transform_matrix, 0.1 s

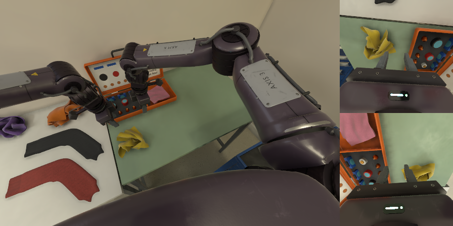R 555 0 123, 6 7 -100, -98 -18 -7, 43. L 509 139 126, 8 -15 -99, 98 17 6, 44. Base. Head -16 54. Camera 127 -19 641, 56 -16 -82, -27 -96 0
right matrix: 0.185 -0.981 0.060 0.555 -0.981 -0.181 0.066 0.000 -0.054 -0.071 -0.996 0.123; gripper: 0.043
left matrix: -0.163 0.983 0.085 0.509 0.974 0.174 -0.148 0.139 -0.160 0.059 -0.985 0.126; gripper: 0.044
base: 0.000 0.000 0.000
head: -0.278 0.949

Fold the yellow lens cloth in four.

right matrix: 0.181 -0.983 0.017 0.543 -0.981 -0.179 0.078 0.026 -0.074 -0.031 -0.997 0.111; gripper: 0.046
left matrix: -0.170 0.984 0.048 0.499 0.975 0.175 -0.138 0.170 -0.145 0.023 -0.989 0.113; gripper: 0.046
head: -0.280 0.949
